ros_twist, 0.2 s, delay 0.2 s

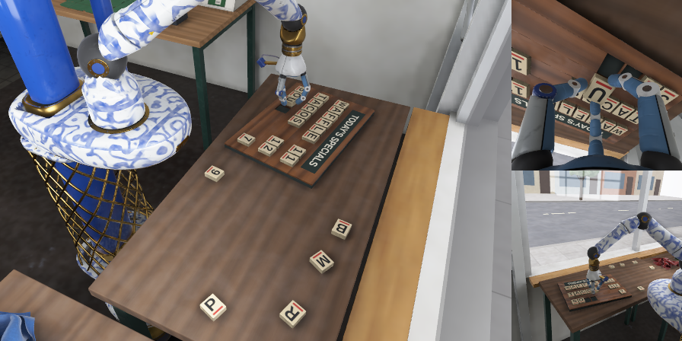R 400 383 70, 5 -11 -99, 22 97 -9, 39, tips 0 -24 145, 27 12 147, -27 12 146. Base. Camera 768 -626 777, -31 65 -69, 90 44 0

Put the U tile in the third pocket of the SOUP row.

twist: {linear: {x: -0.020, y: 0.052, z: -0.005}, angular: {x: -0.01, y: -0.01, z: 0.03}}
gripper: {position: 0.025}
thumb: {thumb_x: 0.000, thumb_y: 0.000, thumb_z: 0.000}
index: {index_x: 0.000, index_y: 0.000, index_z: 0.000}
middle: {middle_x: 0.000, middle_y: 0.000, middle_z: 0.000}
cmd_vel: {linear: {x: 0.000, y: 0.000}, angular: {z: 0.00}}
